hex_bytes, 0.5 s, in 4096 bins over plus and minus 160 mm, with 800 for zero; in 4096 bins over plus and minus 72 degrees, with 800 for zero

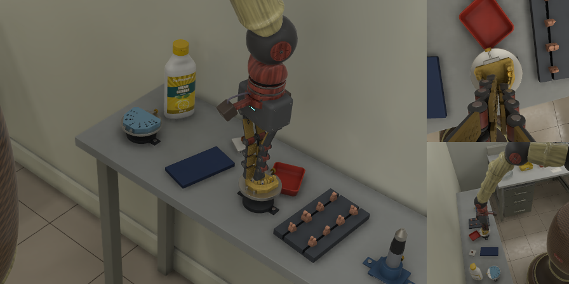R 123 854 990, 0 100 0, 59 0 -81, 1. Camera 947, 3 63 78, 100 -5 0

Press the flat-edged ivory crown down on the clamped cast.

7F57FB7DD7FA808800F3B
